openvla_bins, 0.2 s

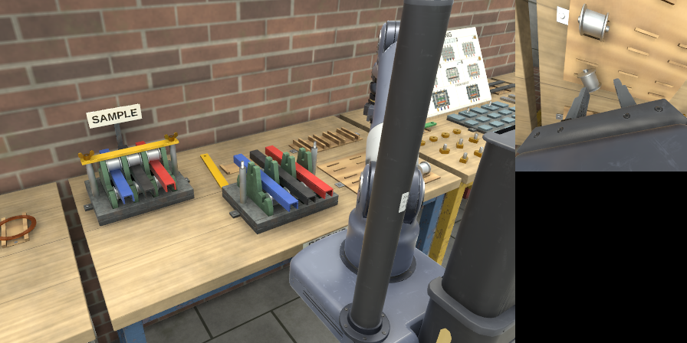R 402 -120 1340, 0 87 49, -46 43 -78, 48. Base. Camera 633, 0 -87 -50

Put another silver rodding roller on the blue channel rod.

138 124 140 128 124 125 111 128 128 128
